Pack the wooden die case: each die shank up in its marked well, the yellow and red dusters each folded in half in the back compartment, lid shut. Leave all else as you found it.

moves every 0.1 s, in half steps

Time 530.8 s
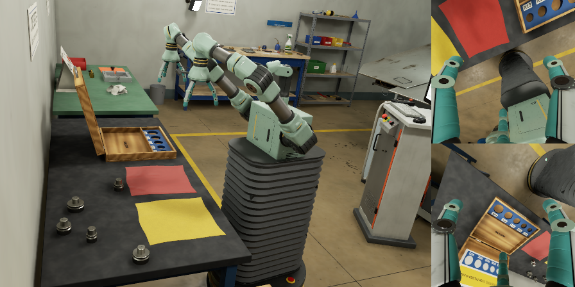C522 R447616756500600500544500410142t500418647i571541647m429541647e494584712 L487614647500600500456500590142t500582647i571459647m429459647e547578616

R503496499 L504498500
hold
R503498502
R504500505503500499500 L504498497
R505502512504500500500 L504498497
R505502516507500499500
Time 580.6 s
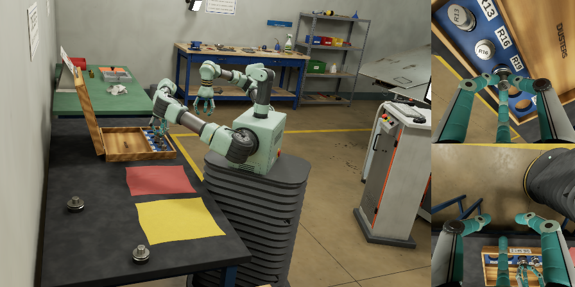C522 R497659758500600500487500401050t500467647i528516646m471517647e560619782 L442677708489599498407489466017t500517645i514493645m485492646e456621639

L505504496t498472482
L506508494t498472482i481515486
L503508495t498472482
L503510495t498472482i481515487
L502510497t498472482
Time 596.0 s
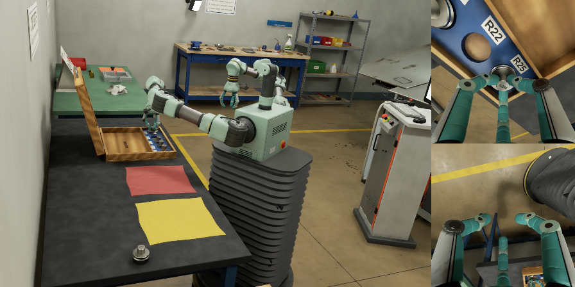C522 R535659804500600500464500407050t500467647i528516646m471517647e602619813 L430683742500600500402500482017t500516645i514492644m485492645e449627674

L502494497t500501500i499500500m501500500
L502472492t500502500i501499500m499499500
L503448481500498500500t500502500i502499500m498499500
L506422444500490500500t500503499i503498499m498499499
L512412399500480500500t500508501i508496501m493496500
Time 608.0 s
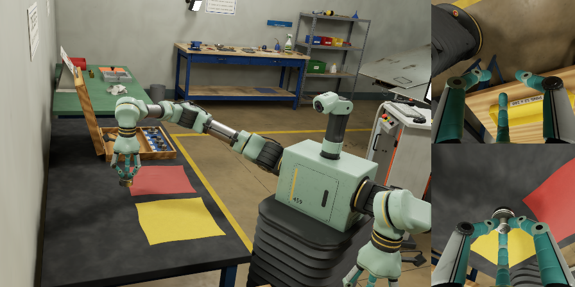C522 R431664561500600500580500559017t500484645i515509645m486508645e480618610 L597659419500600500553500415049t500533647i528484646m472484646e665618422

R506492497
hold
hold
hold
hold
hold
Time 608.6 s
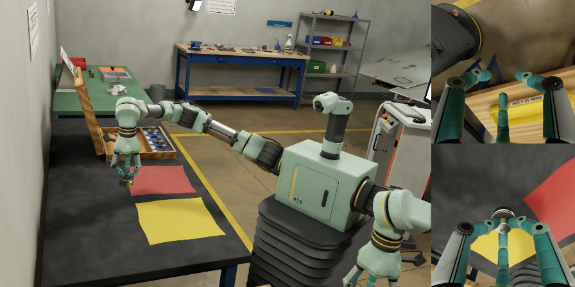C522 R431664561500600500580500559017t500484645i515509645m486508645e480618610 L597659419500600500553500415049t500533647i528484646m472484646e665618422

B499494492
B498484478
B496472461
B494462447
B492454436
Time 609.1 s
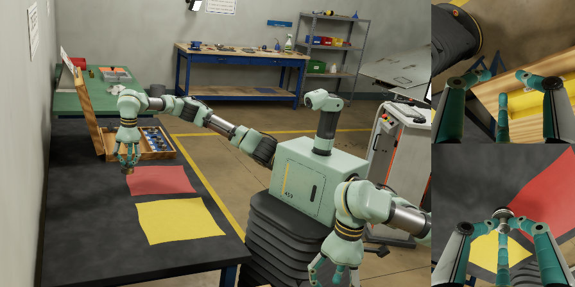C522 R426664591500600501587500550017t500484645i515509645m486508645e480618630 L575659430500600500542500409049t500533647i528484646m472484646e647618425

B491448428
B490446424
B490446424
B490449428
B492454435
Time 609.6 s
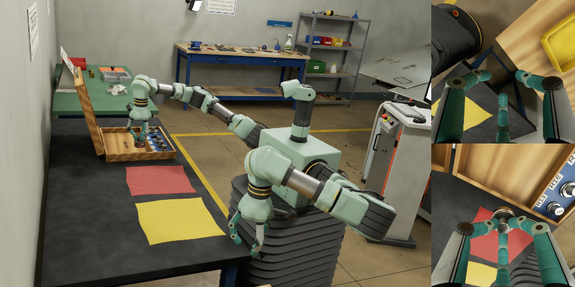C522 R428664660500600500597500526017t500484645i515509645m486508645e490618683 L530659467500600499518499402049t500533647i528484646m472484646e599618442

Ri468479472m532483475 B494462446
B496472461
B497484477
hold
hold
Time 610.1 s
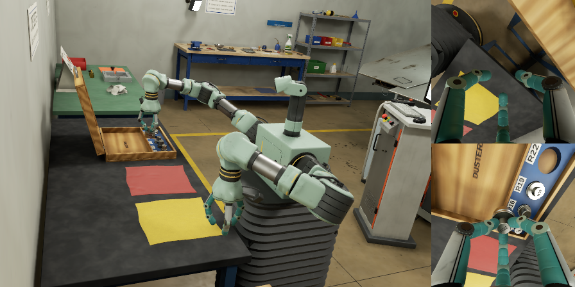C522 R434664685500600500599500516017t500484645i516509645m487508645e500618706 L517659483500600499508499400049t500533647i528484646m472484646e579619454

hold
hold
hold
hold
hold
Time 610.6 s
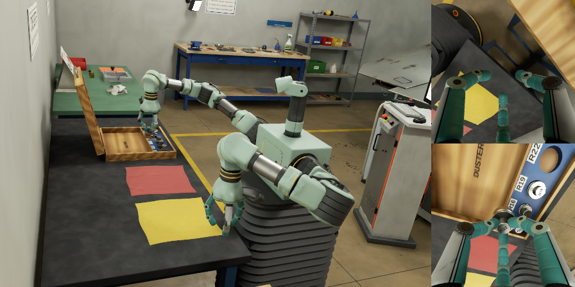C522 R433664685500600500599500516017t500484645i516509645m487508645e500618706 L516659483500600499508499400049t500533647i528484646m472484646e578618454

hold
hold
hold
hold
hold
R505496519
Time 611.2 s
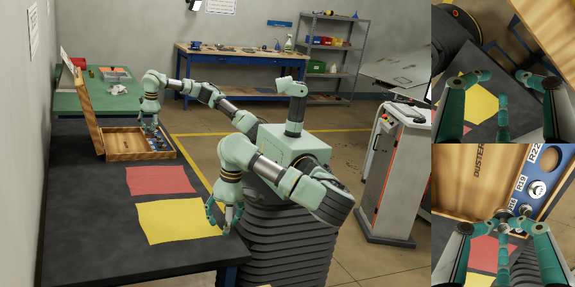C522 R433664684500600500599500516017t500484645i516509645m487508645e499618706 L517659483500600500508500400049t500533647i528484646m472484646e579618454

R508498543
R511504584
R513508617
R515514641
R517518651500498500500
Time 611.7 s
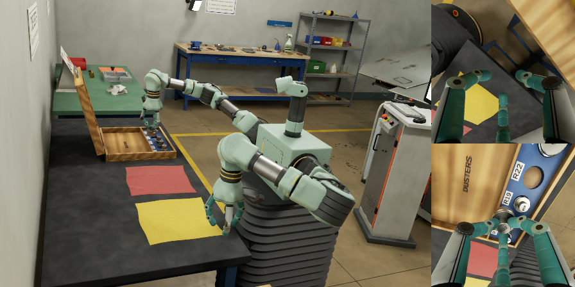C522 R434666701500600500599500516017t500484645i516509645m487508645e503621710 L517659483500600500508500400049t500533647i528484646m472484646e579618454

R516532644t501526484i467480471
R514544627
R512550589
R509548551
R505530519
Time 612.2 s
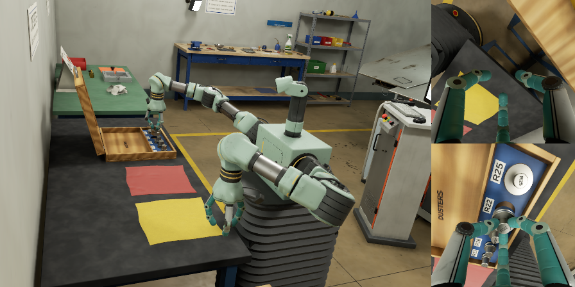C522 R436675724500600499599500517017t500484645i516509645m487508645e505626713 L517659483500600500508500400049t500533647i528484646m472484646e579618454

hold
hold
hold
hold
R502496497
R503498495
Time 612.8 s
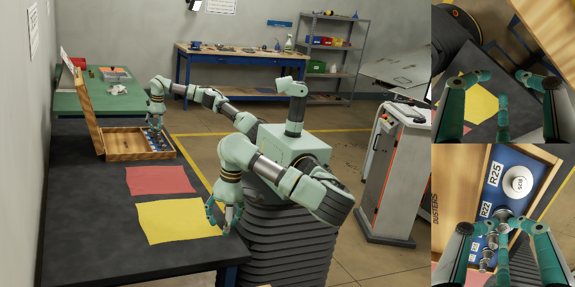C522 R436678725500600500599500517017t500484645i516509645m487508645e506627714 L517659483500600500508500400049t500533647i528484646m472484646e579618454

R501502494
R503504495
R502506497
R504506497
R503508499
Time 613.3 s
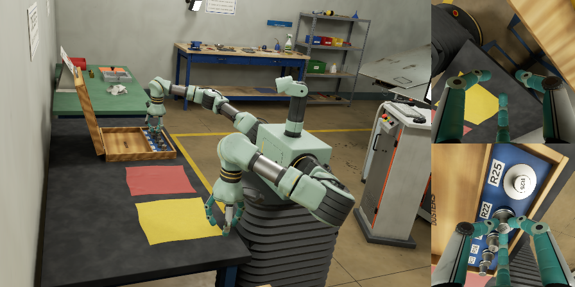C522 R436680724500600500599500517017t500484645i516509645m487508645e506628714 L517659483500600500508500400049t500533647i528484646m472484646e579618454

R503508499
R503508499
R504508497
R504504497
hold
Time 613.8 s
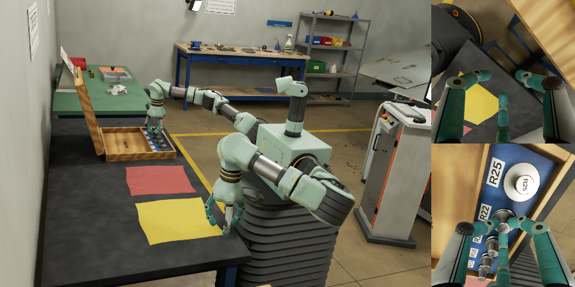C522 R436683724500600500599500517017t500484645i516509645m487508645e506629715 L517659483500600500508500400049t500533647i528484646m472484646e579618454

hold
hold
R504498497t500514493i481488488m517490490 L490506513500496500500t500508500i508495500m492496500
R504494497t500499500i499500500m501500500 L476516530500492500500t500515500i514492500m486492500
R505474496t500499500i501501500m499501500 L454532559500486500500
R506452485500504500500t500498500i502501500m498501500 L436544581498480499500m492495500
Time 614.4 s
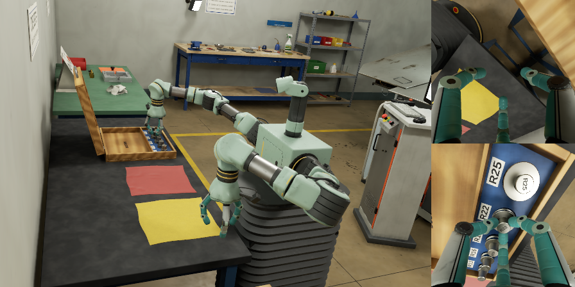C522 R436682724500600500599500517021t500482646i517510646m485509646e506629714 L513661486500600499512499401073t500545647i538478646m461478647e574619455

R513436448500514500500t500497499i502501499m497502499 L422554599497476501500
R523434405500526500500t500492500i506504500m492505500 L416558606497474501500
R533452367500536500500t500483501i514509501m484509501 L418562606499472502500
R538474345499542502500t500476501i520512501m478512501 L423562597500474500500
R539490334499546502500t500479501i518510501m480511501 L443558574500480500500
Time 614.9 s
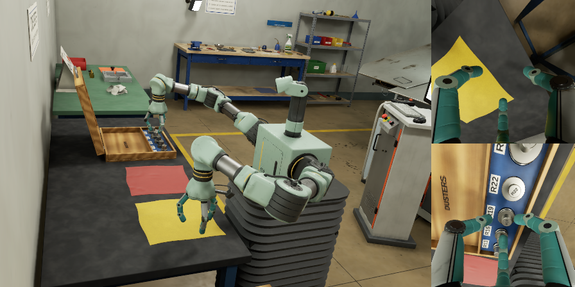C522 R440673706500600500600500500051t500466646i529517646m472517646e509627716 L497673506501600498529497404080t500548647i542476646m459476647e550624463

R541498328499546502500t500486500i512507500 L464548549
R542502326500546500500 L485530524
R542502326500546500500
R542502326498546499500
R541502328497546501500 L503500499
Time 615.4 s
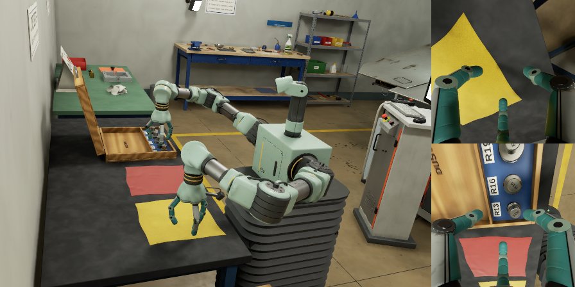C522 R447673673498600502595502469079t500452646i541524647m459524646e505627713 L492679512501600498533497406080t500548647i542476646m459476647e543628467

R541504328497546501500
R539504327498546499500
R539504327498546499500
R540502325498546499500
R542502326497546501500
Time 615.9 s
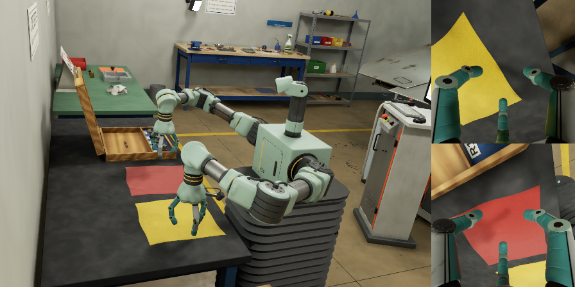C522 R454674642499600502583502444080t500452646i541524647m459524646e491624699 L492680513501600498533497406080t500548647i542476646m459476647e543629467

R541502328499546502500
R540504330499546502500
R540504330500546500500
R540504330498546499500
R540502330498546499500
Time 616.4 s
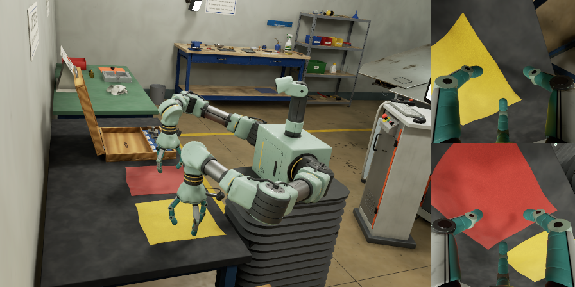C522 R463675605499600503559503419080t500452646i541524647m459524646e476624672 L492680512501600498533497406080t500548647i542476646m459476647e543629467

R538506336499548502500
R537510347499546502500
R529518381499536502500
R520524419
R512520458
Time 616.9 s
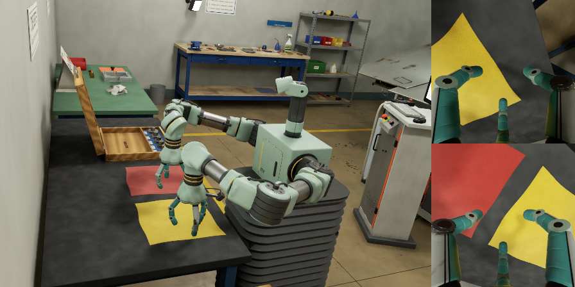C522 R469678577499600503534503406080t500452646i541524647m459524646e470627645 L492680512501600498533498406080t500548647i542476646m459476647e543628467

hold
hold
hold
hold
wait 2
R500498504
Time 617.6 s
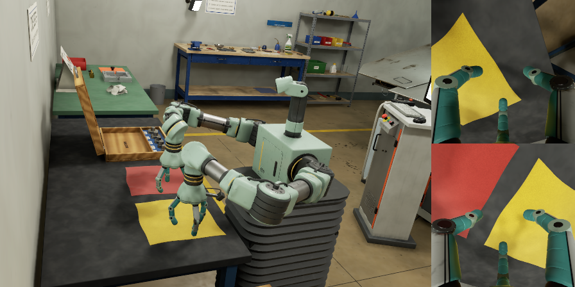C522 R470680575499600503534503406080t500452646i541524647m459524646e470628643 L492680512501600498533498406080t500548647i542476646m459476647e543629467

R499498506 L499498502
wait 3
R502498501
hold
R502500501 L503498504
R501518503 L502516508
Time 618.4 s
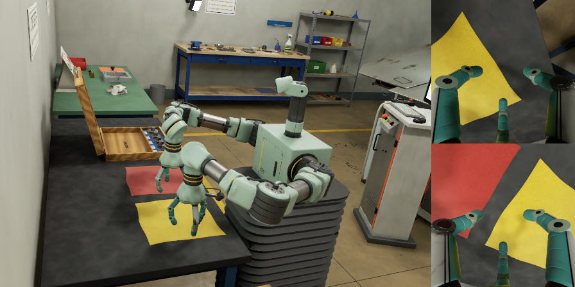C522 R470680575499600503534503406080t500452646i541524647m459524646e470628644 L492680512501600498533498406080t500548647i542476646m459476647e543629467

R499538502500498500500 L502536513500498500500
R496560503 L500558512
R497568501 L500566512
R499558502 L501558507
R502542501 L502542505
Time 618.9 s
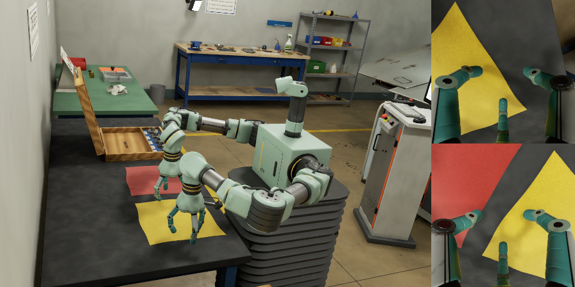C522 R469690575499600503534503406080t500452646i541524647m459524646e469635644 L491690514501600498534497406080t500548647i542476646m459476647e542635467

R503522502 L503522504
L503510502
hold
hold
Ri501500501
hold
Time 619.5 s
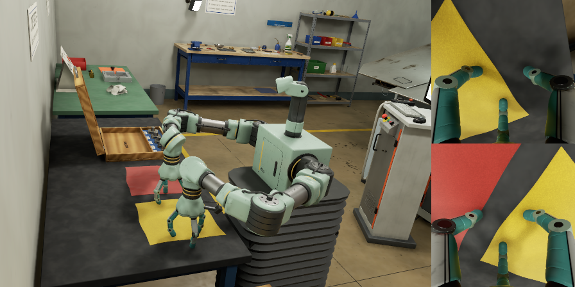C522 R469693575499600502534502406079t500452646i541524646m458524646e469637644 L491693514501600498534498406080t500548647i542476646m458476646e542637467

R503502499i502500501 L500500504i500500501
R505502491 L498502512
R508502482m500501501 L495502522
R511502472 L492502530
R514502471i502504501 L491502532
R510502478i502506501 Li501495500m500497500
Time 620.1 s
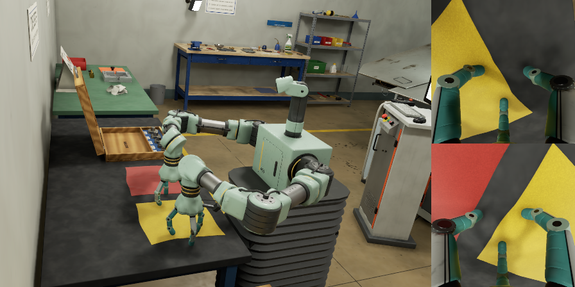C522 R470693572499600502534503406077t500452646i541520646m459521647e469637641 L490693518501600498534498406078t500548647i541480647m459478646e539637469

Ri502507501m500504501 Lm500496501
Ri502508500m500505500 Li501493500
Rm499505500
Ri502508501m499505500 Li501495501m499495501
Ri501507501m499505500 L501502503500500500500i498502500m503500500
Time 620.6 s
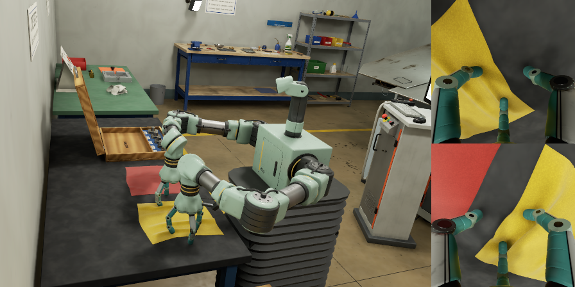C522 R471693571499600502534503406079t500452646i542523646m459523647e469637639 L490693519501600498534498406079t500548647i541475646m459479647e538637470

Rm498505500 Li488507501m512505501
Li490507502m513505501
Ri502507500 Li486508499m515506499
Rm498501500 Li484508498m516507498
Li483509497m515508497
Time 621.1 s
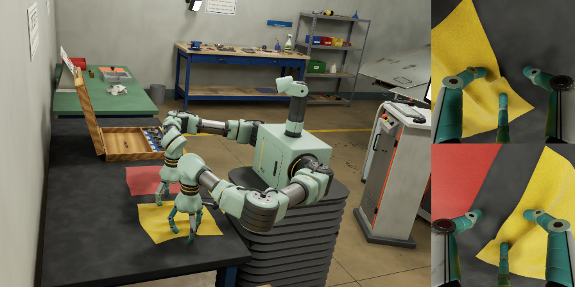C522 R471693571499600502534502406081t500452646i541524646m458527647e469637639 L490693520501600498534498406062t500548647i534481647m473485647e538638470

Rm499500500 Li485508498m514508497
Rm499500500 Li486507498m513508497
Li486507497m513507496
Rm498499501 Li486507497m513507496
Ri502505501 Li487508496m513507495
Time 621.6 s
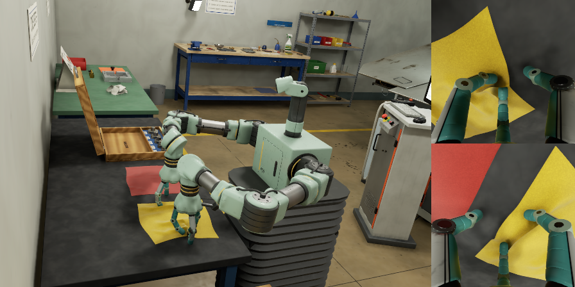C522 R471693571499600502535502406081t500452646i542525646m459526646e469637639 L490693519501600498534498406034t500548647i515491645m492495642e538638470

Li487508495m511507495
Li487507495
Rm498499500 Li486506494
Li485506493
Ri491494500m509494500 Li486505493
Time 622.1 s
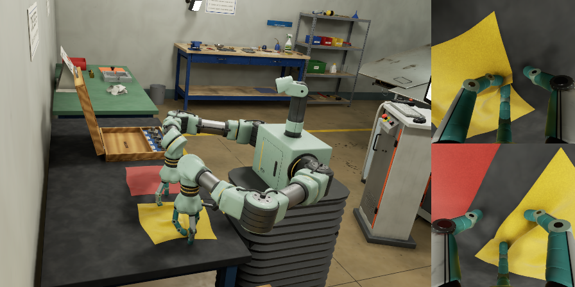C522 R471693570499600502535502406080t500452646i542525647m459525647e469637639 L490693519501600498534498406027t500548647i510498644m495502641e538638470

Ri491493503m510494503
Ri486491500m514491500
Ri484491499m516491499
Ri482490497m518490496
R498506503i483491497m516491496
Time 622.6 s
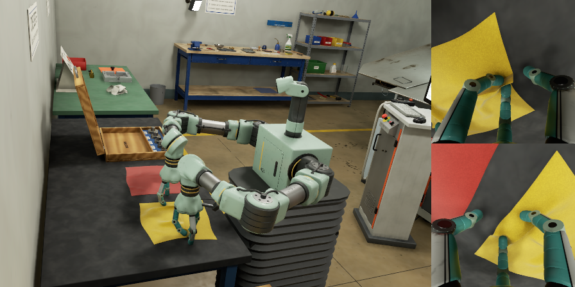C522 R471692570500600502535502406062t500452646i534520648m475514647e469637639 L490693519501600498534498406027t500548647i509498644m494503641e538638470

Ri484491497m514492496
Ri485492497m513493496
Ri486492497m513493496
Ri487493497m513493495
Ri487493497m512493495
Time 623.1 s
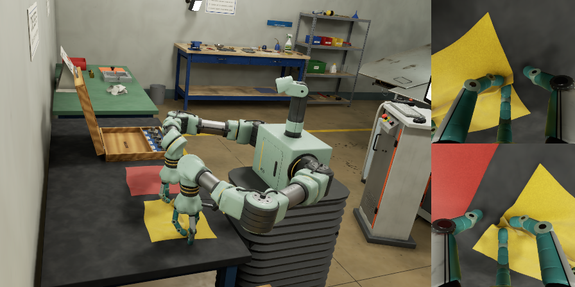C522 R471693570499600503534503406034t500452646i517510645m494503641e469637639 L490693519501600498534498406027t500548647i509499644m494503641e538638470

Ri487493496m510495495
Ri487493496
Ri486493494
Ri486492493m506499497
R501496503i485492492 L502496501
R501492503 L502490501
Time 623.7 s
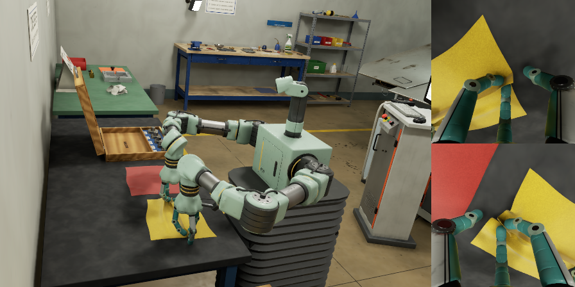C522 R471693570499600503534503406026t500452646i510505644m496498640e469637639 L490693519501600498534498406027t500548647i509498644m494503641e538638470

R501484503 L502482501
R501472503 L502470501
R502456501 L502456501
R502440501 L503440502
R503438502 L503438502
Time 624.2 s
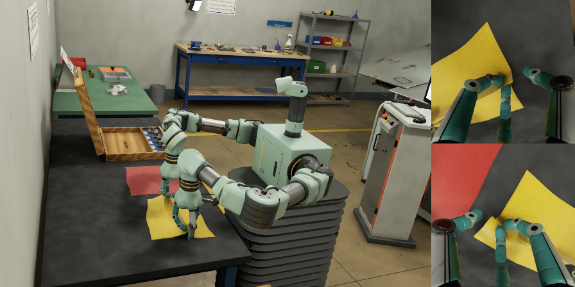C522 R471688570499600503534503406026t500452646i510504645m496497640e469633639 L490687519501600498534498406026t500548647i509498644m494503641e538634470

R503456502 L503454502
R503476504
hold
hold
hold
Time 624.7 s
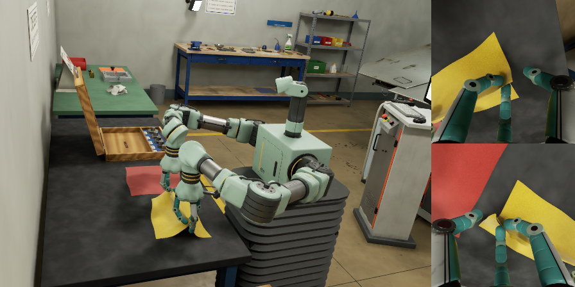C522 R471682570499600503534503406026t500452646i510504644m496497640e470630639 L490682519501600498534498406026t500548647i509498644m494503641e538630471

R502498501
hold
R502496501 L502496501
R502476501 L502476501
R502448501 L501448503
R503410499 L501410503
R503378499 L502378505
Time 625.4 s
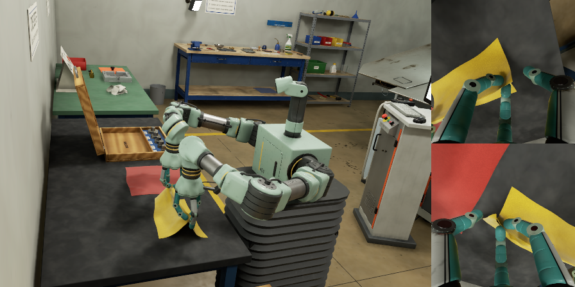C522 R471676570499600503534503406026t500452646i510504644m496497640e471625638 L490676519501600498534498406026t500548647i509498644m494503641e539626472

R503360504 L500360512
R496354511500498500500 L498354524
R477376545503490502500 L491376561496492500500
R455408580508480507500 L482408602489482499500
R436448615510474510500 L474448641485472498500
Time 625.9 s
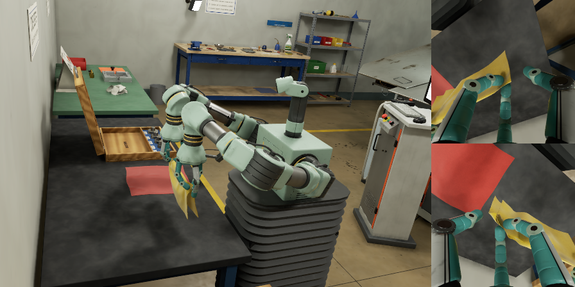C522 R468651575498600504538505408026t500452646i509503644m495497640e477607641 L488651526501600496538496407027t500548647i509498644m494503641e536608481

R426476633512470511500 L471476660483468497500
R432492622510472510500 L475492648485470498500
R448498597510476508500 L483498617488476498500
R470498559 L492500571
R487496527 L498498533497492501500
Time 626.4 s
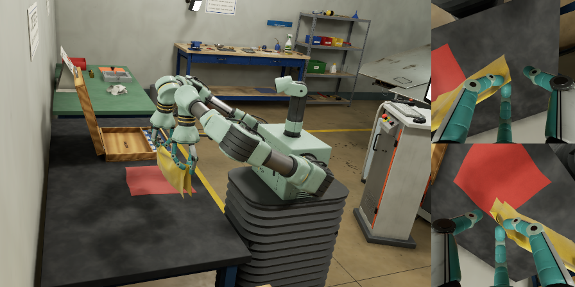C522 R455649597491599509553513416026t500452646i509503644m495496640e480602657 L483648553505599486554486417027t500548647i509499644m494503641e522603505

hold
hold
hold
hold
hold
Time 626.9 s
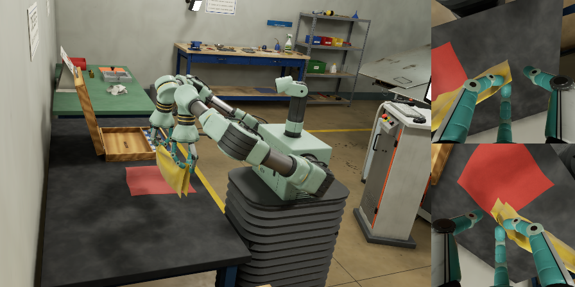C522 R454648598490599510554514417026t500452646i509503644m495496640e480602658 L482648554504599487555486418027t500548647i509499644m494503641e522603507

R503498499
hold
B500498500
B500496499
B501494498
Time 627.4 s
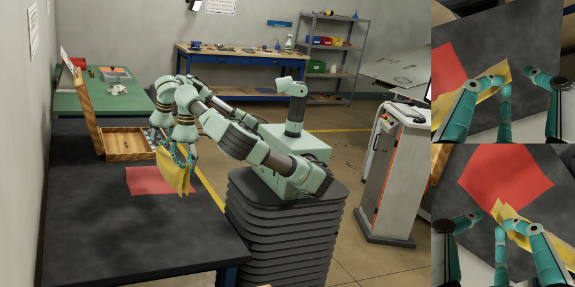C522 R454648598490599510554514417026t500452646i509503644m495496640e480602659 L482648554504599487555487417027t500548647i509499644m494503641e521603507

B501493498
B501492498
B500491497
B501490497
L504498500 B501490497
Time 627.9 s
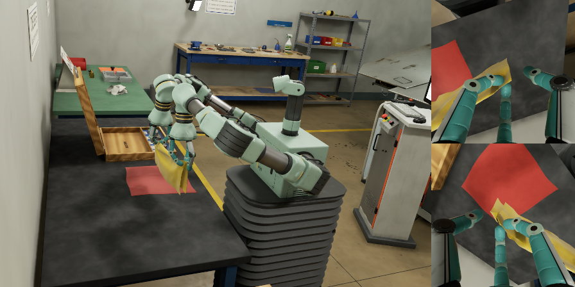C522 R452648603490599510553514416026t500452646i509503644m495496640e479602664 L480648559504599487554486417027t500548647i509499644m494503641e519603512

B501489497
B501489496
B501489497
B501490497
B501490497
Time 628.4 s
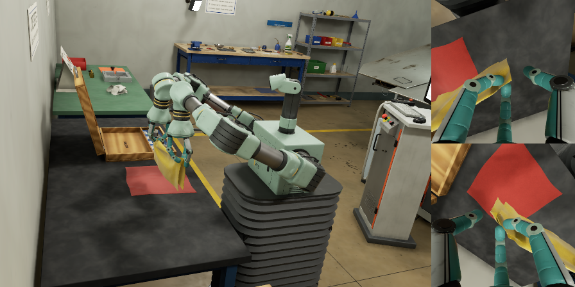C522 R450648610490599510552514416026t500452646i509503644m495496640e477602670 L477648566504599486553486416027t500548647i509499644m494503641e516603517

B501491497
B500492498
B500493498
B500494498
B501496499
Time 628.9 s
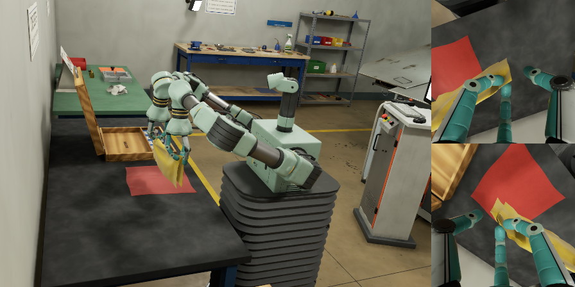C522 R449648615490599510551514415026t500452646i509503644m495496640e477602675 L476648570504599486552486416027t500548647i509499644m494503641e514603522

hold
B500499500
B500498499
B500497499
B500496499
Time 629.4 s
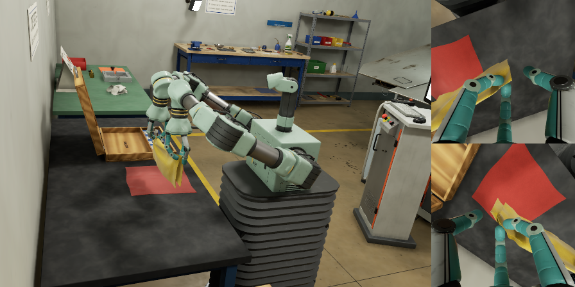C522 R448648616490599510551514415026t500452646i509503644m495496640e476602676 L475648571504599487552487416027t500548647i509499644m494503641e513603523

B500494498
B501493498
B501492497
B501491497
B501489497
